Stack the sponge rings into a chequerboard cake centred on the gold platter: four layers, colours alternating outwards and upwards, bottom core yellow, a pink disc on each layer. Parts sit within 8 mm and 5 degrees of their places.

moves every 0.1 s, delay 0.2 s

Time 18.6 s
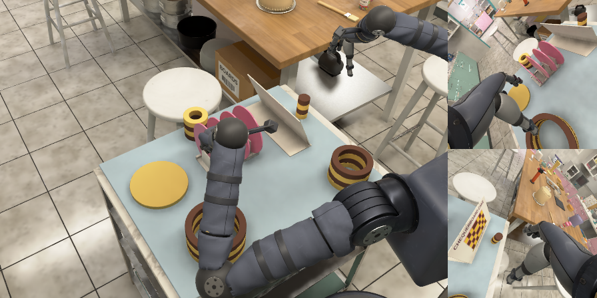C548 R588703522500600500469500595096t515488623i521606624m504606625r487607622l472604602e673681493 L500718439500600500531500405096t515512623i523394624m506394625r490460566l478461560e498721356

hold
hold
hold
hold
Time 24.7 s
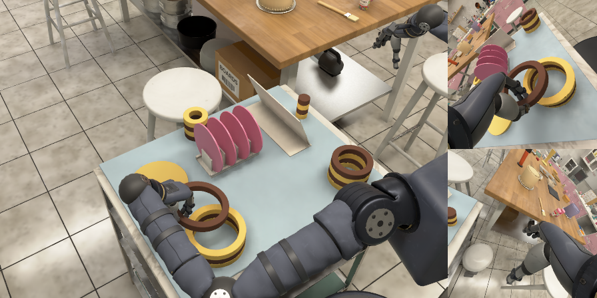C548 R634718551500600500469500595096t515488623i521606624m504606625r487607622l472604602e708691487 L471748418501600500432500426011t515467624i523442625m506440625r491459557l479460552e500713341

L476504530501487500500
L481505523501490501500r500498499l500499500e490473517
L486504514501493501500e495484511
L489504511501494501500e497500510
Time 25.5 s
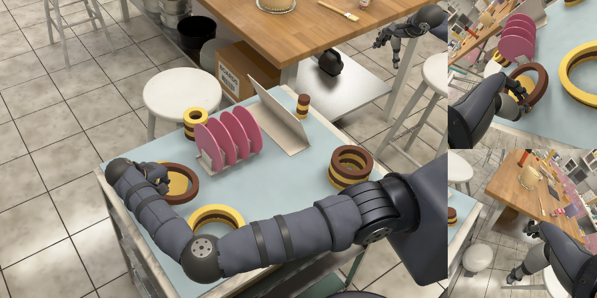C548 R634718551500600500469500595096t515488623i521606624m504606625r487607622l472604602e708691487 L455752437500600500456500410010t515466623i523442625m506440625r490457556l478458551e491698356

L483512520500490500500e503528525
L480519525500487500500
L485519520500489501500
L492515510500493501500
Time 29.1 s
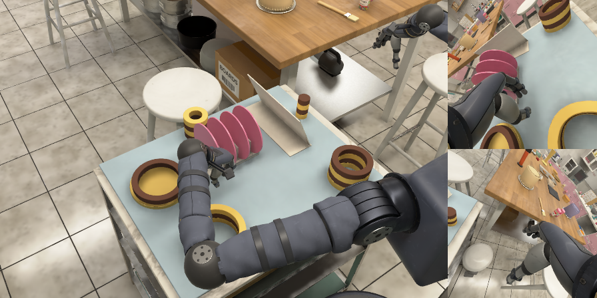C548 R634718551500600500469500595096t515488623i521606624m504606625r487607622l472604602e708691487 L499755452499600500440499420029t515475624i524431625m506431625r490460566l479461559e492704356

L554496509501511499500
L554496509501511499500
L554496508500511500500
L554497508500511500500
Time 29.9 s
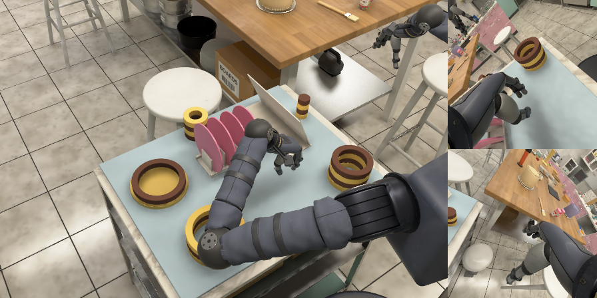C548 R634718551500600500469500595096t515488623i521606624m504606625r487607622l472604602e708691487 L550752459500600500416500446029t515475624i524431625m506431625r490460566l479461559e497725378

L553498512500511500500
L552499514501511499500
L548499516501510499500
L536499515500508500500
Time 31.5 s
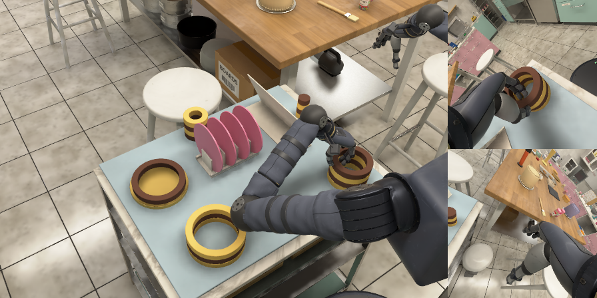C548 R634718551500600500469500595096t515488623i521606624m504606625r487607622l472604602e708691487 L587757470500600500404500472021t515472624i524436625m506436625r490460566l479461559e516739411

Lt500495500i500506500m500505500
Lt500499500i500501500m500505500
L500500500t500497499i500502499m500500499
L500499500t501492497i499503498m500501498r500500498l500500499
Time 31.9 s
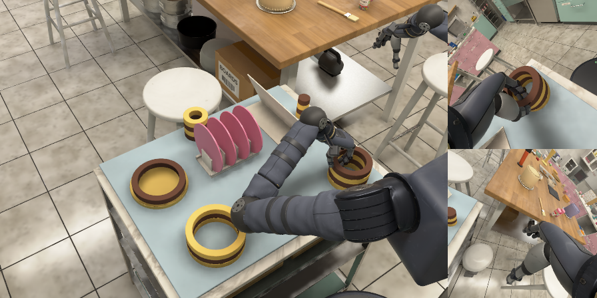C548 R634718551500600500469500595096t515488623i521606624m504606625r487607622l472604602e708691487 L587758470500600500404500472015t515470625i524441626m507440625r490460566l479461559e517739410

L500493500t501488496i499505498m499503498r500500497l501500497
L498485500t501489497
L489480498500499500500t501491498r500500497l501499497
L477480495500497500500m500505498r500500497
L464485492500496500500i499506498l500500498
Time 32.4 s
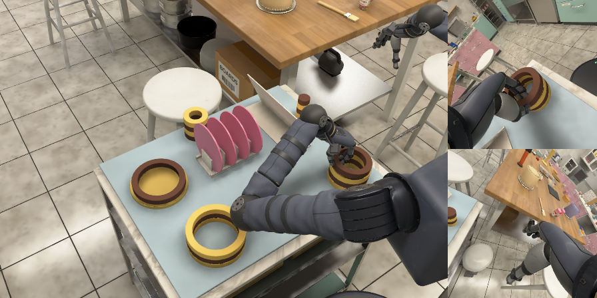C548 R634718551500600500469500595096t515488623i521606624m504606625r487607622l472604602e708691487 L587755470500600500404500472013t515468624i524441625m506439625r490460563l479461557e516738411

L455490490500496500500r500500497l500500498
L452498490500496500500
L452506490499495500500r500499497l500499498
L455516491499495500500
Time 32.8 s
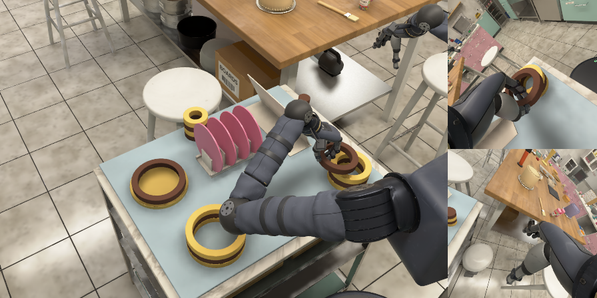C548 R634718551500600500469500595096t515488623i521606624m504606625r487607622l472604602e708691487 L573748467500600500406500467013t515468624i524441625m506440625r491460560l479460554e508733403

L460525492500496500500
L469533493500496500500r499499498l500499499
L477538495500496500500
L487532497500496500500
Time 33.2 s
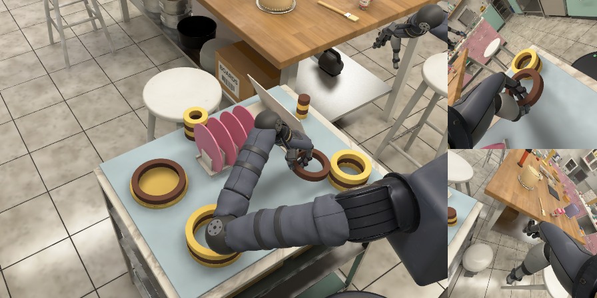C548 R634718551500600500469500595096t515488623i521606624m504606625r487607622l472604602e708691487 L553755463500600500408500460012t515468624i524441625m506440625r491459558l479459552e501729387

L494521499
L498510500
hold
hold
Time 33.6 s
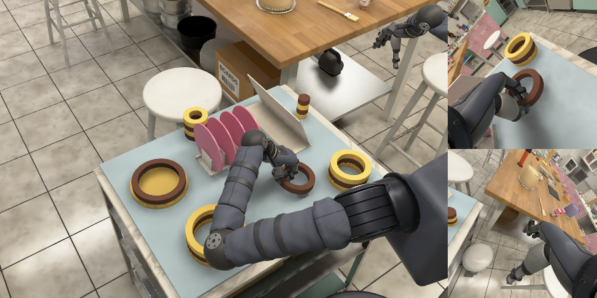C548 R634718551500600500469500595096t515488623i521606624m504606625r487607622l472604602e708691487 L546767462501600500410500456012t515467624i524441625m506440625r490458556l478458552e501731380

hold
L501506499
L500513499t500495499i499504499m500503499r500499499
L500513499t500498500i500501500m500501500r500499500
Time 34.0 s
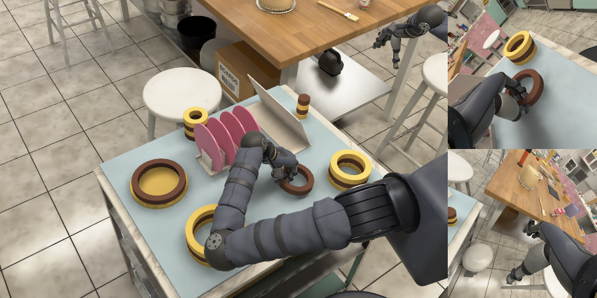C548 R634718551500600500469500595096t515488623i521606624m504606625r487607622l472604602e708691487 L546769462500600500410500456012t515467624i524441625m506440625r490458556l478458551e501731380

L500509499t500501500i500499500m500499500r500501500
L500505499t500502500i500498500m500498500r500501500
L500503500t500503500i500496500m500496500
Lt500504500i500495500m500495500
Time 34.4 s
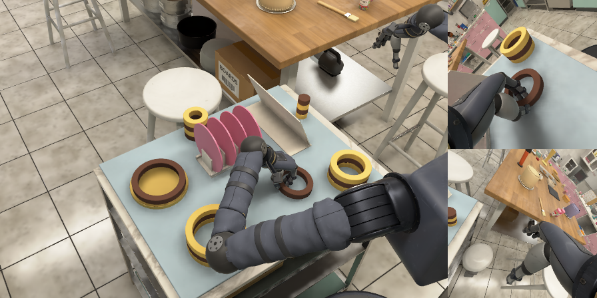C548 R634718551500600500469500595096t515488623i521606624m504606625r487607622l472604602e708691487 L546774462500600500410500456013t515468624i524440626m506440625r490458556l478458551e502732379

Lt500506500i500493500m500494500r500501504l500501501
Lt500504500i500494500m500495500r500501503l501502505
Lr500501507
Ll500501503
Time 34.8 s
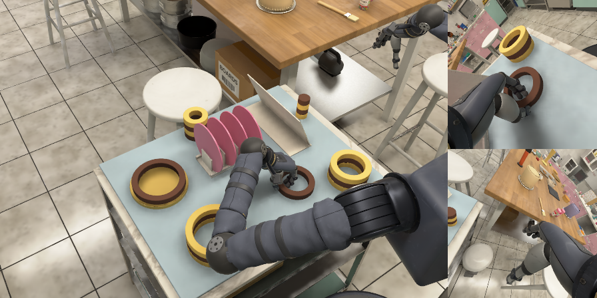C548 R634718551500600500469500595096t515488623i521606624m504606625r487607622l472604602e708691487 L546775462500600500410500456023t515473624i524435625m506434625r490459557l478459552e502733379

Lr500500504l500500502e506508499
Lr500500502l500500502e511516499
Lr500500502e512516499
Ll500500502
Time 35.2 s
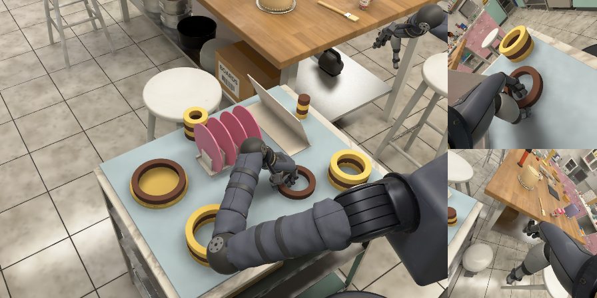C548 R634718551500600500469500595096t515488623i521606624m504606625r487607622l472604602e708691487 L546775462500600500410500456029t515475624i524431625m506431625r490460563l478461556e503734378

hold
hold
L500492500
L502484500
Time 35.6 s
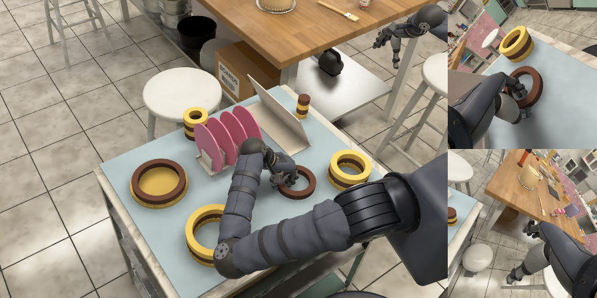C548 R634718551500600500469500595096t515488623i521606624m504606625r487607622l472604602e708691487 L546775462500600500410500456029t515475624i524431625m506431625r490460566l478461559e506738378

L513479503500502500500
L526478505500504500500
L537479508500505500500
L544481509500505500500
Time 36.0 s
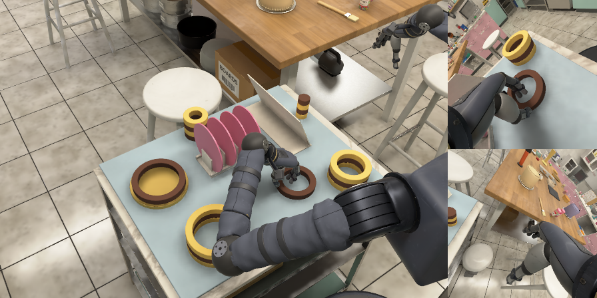C548 R634718551500600500469500595096t515488623i521606624m504606625r487607622l472604602e708691487 L548769462500600500410500457029t515475624i524431625m506431625r490460566l478461559e505737381

L547482510500506500500
L547484510500506500500
L547486510500505500500
L545489509500504500500
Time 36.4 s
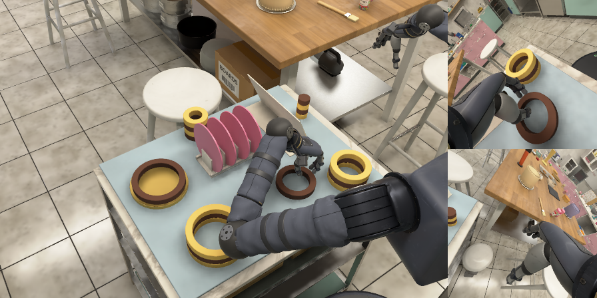C548 R634718551500600500469500595096t515488623i521606624m504606625r487607622l472604602e708691487 L564761465500600500407500463029t515475624i524431625m506431625r490460566l478461559e510740394

L535494507500503500500
L522499504500503499500
L510501502
hold
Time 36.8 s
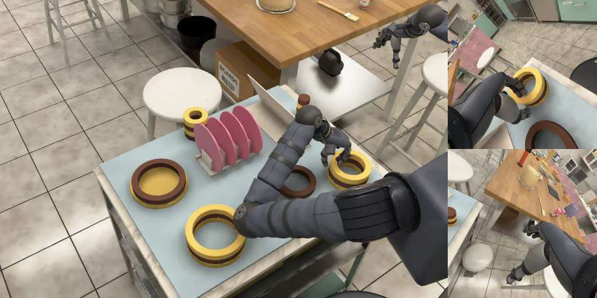C548 R634718551500600500469500595096t515488623i521606624m504606625r487607622l472604602e708691487 L583756469500600500405499470029t515475624i524431625m506431625r490460566l478461559e519742409

L500500500
hold
L500501500
L500506499
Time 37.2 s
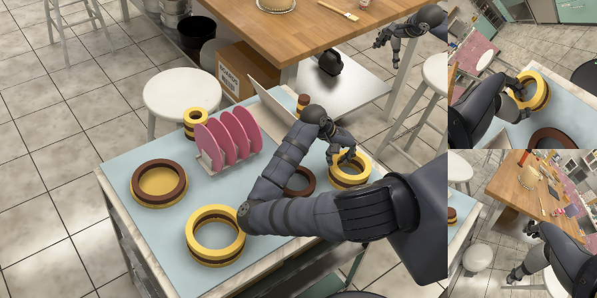C548 R634718551500600500469500595096t515488623i521606624m504606625r487607622l472604602e708691487 L587756470500600500404500472029t515475624i524431625m506431625r490460566l478461559e521743410

L500512499t500496500i500505500m500504500e503507494
L500515500t500495500m500505500
L500514500i500506500m500505500
L500510500t500496500i500506500m500505500
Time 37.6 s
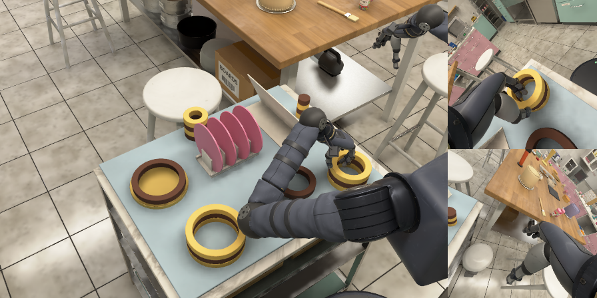C548 R634718551500600500469500595096t515488623i521606624m504606625r487607622l472604602e708691487 L587760470500600500404500472025t515473624i524433626m506433625r490460566l478461559e521744409

L500506500t500496500i500506500m500505500
Li500506500m500505500
Lt501500500i500502500m500501500
Lt501495499i499503499m500502499
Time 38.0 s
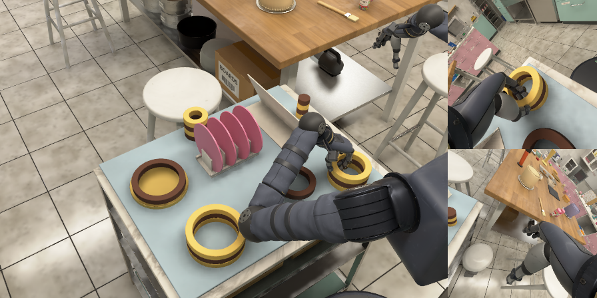C548 R634718551500600500469500595096t515488623i521606624m504606625r487607622l472604602e708691487 L588764470500600500404500472015t515469624i524440626m506439626r490460566l478461559e522746407

Lt501490497i499504498m500503498r500500497l501500498
L500499500t501489497
L500492500t501489497i499506498m500505498r500500497l501499497
L499483498500499500500r500500497
L492476488500494500500m499505498l500500498
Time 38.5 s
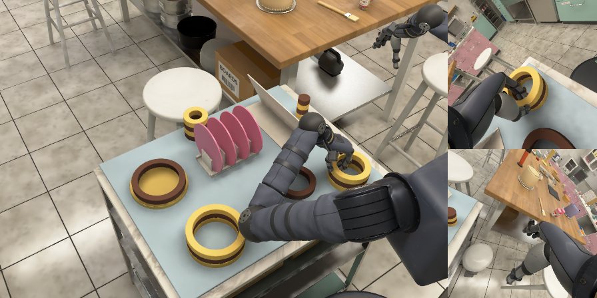C548 R634718551500600500469500595096t515488623i521606624m504606625r487607622l472604602e708691487 L587763470500600500404500472013t515468624i524441626m507440625r490460564l479460558e522746407

L482473478501488500500r500500497l500500498
L469472474501484499500
L460473475501483498500r500499497l500499498
L454476479501483498500
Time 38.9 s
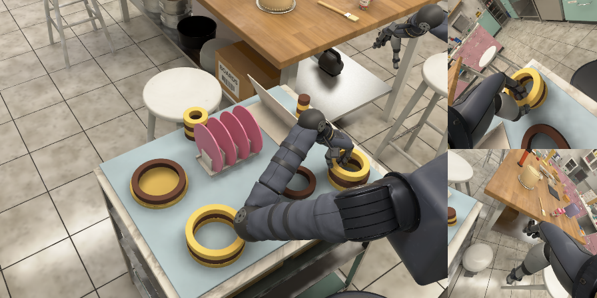C548 R634718551500600500469500595096t515488623i521606624m504606625r487607622l472604602e708691487 L584754465500600500407500463013t515468624i524441626m506440625r490460561l479460555e517743404

L452479483501483497500e476482454
L450481486501483497500r500499498l500499498
L449482487502483497500
L448484488502483498500e487476450
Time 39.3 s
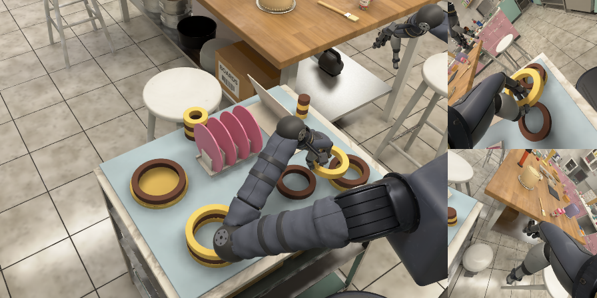C548 R634718551500600500469500595096t515488623i521606624m504606625r487607622l472604602e708691487 L565744456503600503420505441012t515467624i524441626m506440625r490459558l478459553e505736385

L448485488502483498500m500505498r499499499e494481455
L447487490502483499500e500488462
L446488492501483499500e504496471
L445490493500483500500e506502480
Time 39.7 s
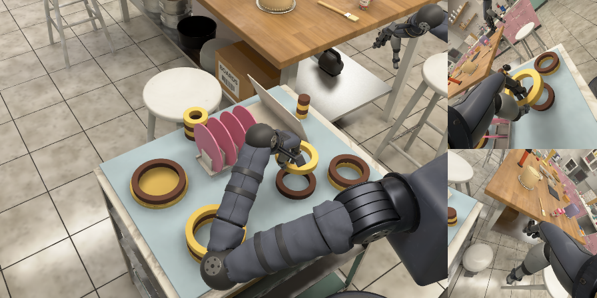C548 R634718551500600500469500595096t515488623i521606624m504606625r487607622l472604602e708691487 L545737452506600507435509424012t515467624i524441626m506440625r490459556l478458551e499726364

L446492493500482500500
L445493494500482501500
L445495495499482501500
L445498496498483501500
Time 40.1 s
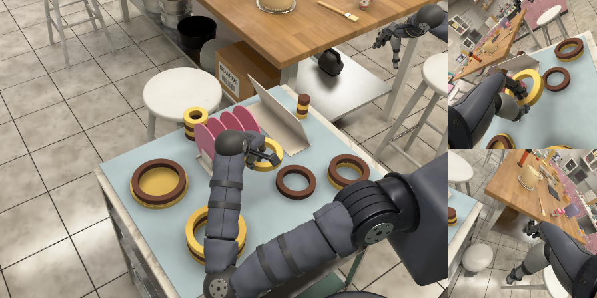C548 R634718551500600500469500595096t515488623i521606624m504606625r487607622l472604602e708691487 L519732448505599511460512409012t515467624i524441626m506440625r490458556l478458551e501726354

L444501497497483501500
L444505499496482501500
L445508501496482501500
L447514503496482501500
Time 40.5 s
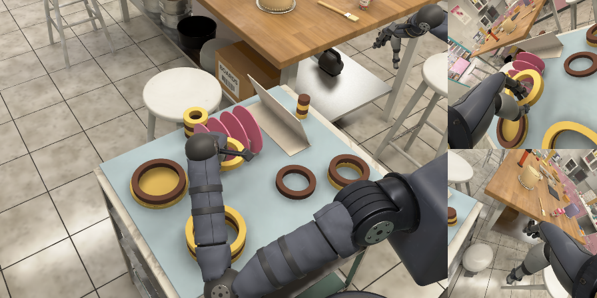C548 R634718551500600500469500595096t515488623i521606624m504606625r487607622l472604602e708691487 L494730446502600509485509402011t515467624i524441626m506440625r490458556l478458551e501725352

L449521505497482500500
L453529508497482500500
L459536510497482500500
L469543513498482501500
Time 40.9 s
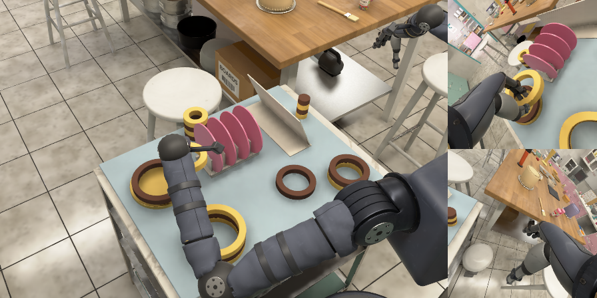C548 R634718551500600500469500595096t515488623i521606624m504606625r487607622l472604602e708691487 L471736447501600504512504401011t515467624i524441626m506440625r490458556l478458551e498720354

L478545514499483501500
L487537512500487501500
L495525508500492501500
L500513505500496500500
